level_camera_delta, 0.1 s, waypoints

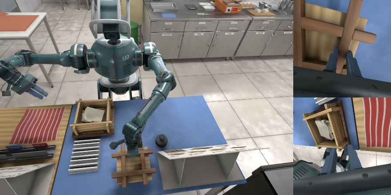R -517 624 588, 52 85 7, -85 52 -10, 26. L -38 775 354, -1 100 1, -13 -1 99, 20. Base. Camera 862, 3 72 69, 100 -4 0

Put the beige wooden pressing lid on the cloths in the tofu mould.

R500500500500500501500 L495455506499500499480 B500499500
